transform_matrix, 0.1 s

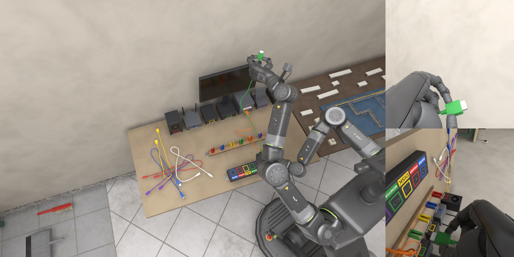R 456 112 154, 79 -31 -52, 37 93 1, 7, tips 16 32 124, 17 62 125, 7 45 63, -10 43 56, -22 42 50. L 693 37 649, 70 -69 -18, -70 -71 1, 7, tips 17 -31 107, 21 -61 109, 7 -45 63, -10 -43 56, -22 -42 51. Base. Camera 193 693 1461, 41 -25 -88, -57 -82 -4
right matrix: -0.479 0.373 0.795 0.456 0.206 0.928 -0.311 0.112 -0.853 0.015 -0.521 0.154; gripper: 0.007; thumb: 0.016 0.032 0.124; index: 0.017 0.062 0.125; middle: 0.007 0.045 0.063; ring: -0.010 0.043 0.056; little: -0.022 0.042 0.050
left matrix: 0.134 -0.702 0.699 0.693 -0.113 -0.712 -0.693 0.037 0.984 0.014 -0.175 0.649; gripper: 0.007; thumb: 0.017 -0.031 0.107; index: 0.021 -0.061 0.109; middle: 0.007 -0.045 0.063; ring: -0.010 -0.043 0.056; little: -0.022 -0.042 0.051
base: 0.000 0.000 0.000

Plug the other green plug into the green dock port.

right matrix: -0.497 0.300 0.814 0.449 0.175 0.954 -0.245 0.142 -0.850 0.021 -0.527 0.130; gripper: 0.000; thumb: 0.018 0.053 0.116; index: 0.019 0.042 0.117; little: -0.021 0.041 0.051
left matrix: 0.131 -0.708 0.694 0.723 -0.127 -0.707 -0.696 0.057 0.983 0.003 -0.183 0.613; gripper: 0.000; thumb: 0.018 -0.043 0.101; index: 0.021 -0.047 0.101; ring: -0.011 -0.042 0.056
